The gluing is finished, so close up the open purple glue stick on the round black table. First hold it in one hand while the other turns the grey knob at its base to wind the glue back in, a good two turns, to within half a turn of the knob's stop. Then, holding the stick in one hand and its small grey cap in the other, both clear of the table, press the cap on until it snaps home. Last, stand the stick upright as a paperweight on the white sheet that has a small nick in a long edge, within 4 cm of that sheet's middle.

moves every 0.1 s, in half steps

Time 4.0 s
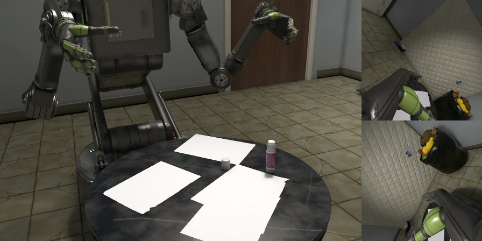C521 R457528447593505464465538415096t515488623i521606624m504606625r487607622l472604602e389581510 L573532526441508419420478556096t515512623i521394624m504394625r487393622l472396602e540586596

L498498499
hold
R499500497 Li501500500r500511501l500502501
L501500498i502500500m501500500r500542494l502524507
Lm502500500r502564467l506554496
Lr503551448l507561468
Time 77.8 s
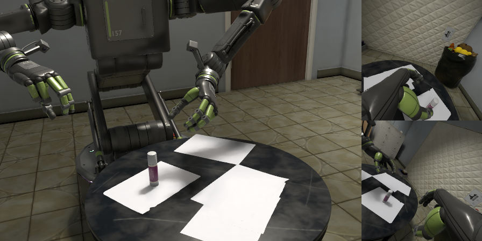C521 R429565442532594484575465444055t515512624i524582626m506582625r490540566l478539559e336525509 L501577455429555456447499585071t515496624i524411625m507411625r490460566l479461559e567507535

L526448517e505436523
L512472508
hold
hold
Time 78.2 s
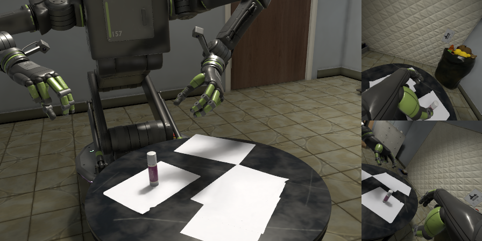C521 R429565442532594484575465444055t515512624i524582626m506582625r490540566l478539559e336525509 L504571457429555457447499585071t515496624i524411625m507411625r490460566l479461559e568498538

L500498500
hold
hold
hold
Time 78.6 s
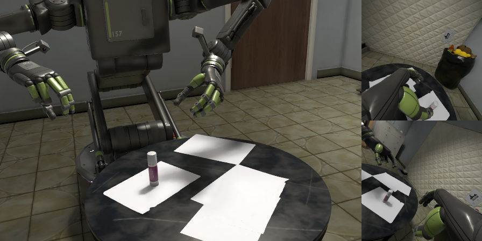C521 R429565442532594484575465444055t515512624i524582626m506582625r490540566l478539559e336525509 L504570457429555457448499585071t515496624i524411625m507411625r490460566l479461559e568498538

hold
hold
hold
hold
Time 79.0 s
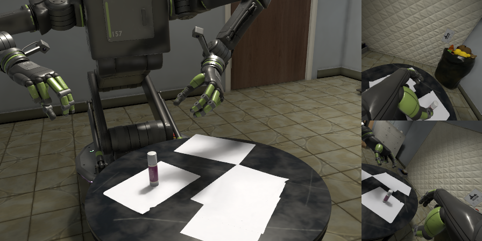C521 R429565442532594484575465444055t515512624i524582626m506582625r490540566l478539559e336525509 L504570457429555457448499585071t515496624i524411625m507411625r490460566l479461559e568498538

hold
hold
hold
hold
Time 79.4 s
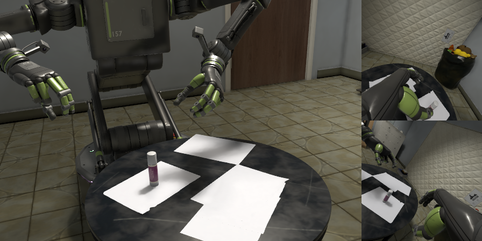C521 R429565442532594484575465444055t515512624i524582626m506582625r490540566l478539559e336525509 L504570457429555457448499585071t515496624i524411625m507411625r490460566l479461559e568498538

hold
hold
hold
hold
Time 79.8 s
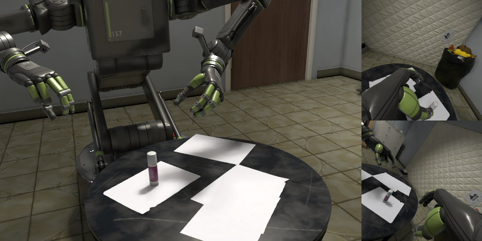C521 R429565442532594484575465444055t515512624i524582626m506582625r490540566l478539559e336525509 L504570457429555457448499585071t515496624i524411625m507411625r490460566l479461559e568498538

hold
hold
hold
hold
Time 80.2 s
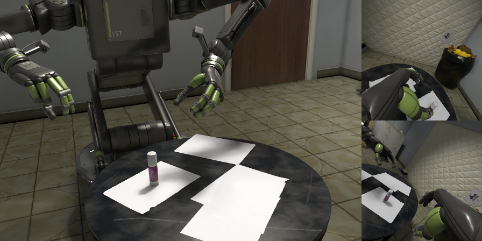C521 R429565442532594484575465444055t515512624i524582626m506582625r490540566l478539559e336525509 L504570457429555457448499585071t515496624i524411625m507411625r490460566l479461559e568498538

hold
hold
hold
hold
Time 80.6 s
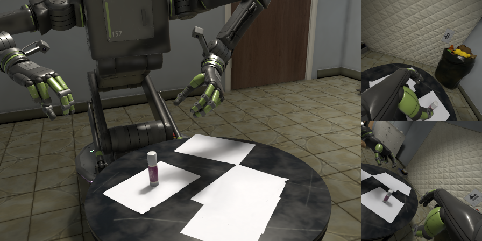C521 R429565442532594484575465444055t515512624i524582626m506582625r490540566l478539559e336525509 L504570457429555457448499585071t515496624i524411625m507411625r490460566l479461559e568498538

done
